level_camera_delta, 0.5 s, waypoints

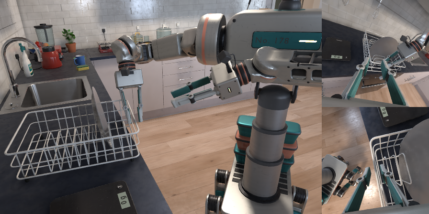R -114 403 802, 11 92 -38, -96 1 -27, 30. L 42 273 675, -91 38 13, 3 -27 96, 36. Camera 532, -2 41 91, 100 4 0

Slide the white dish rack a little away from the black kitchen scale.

R501507497499500500470 L500500500501500499500
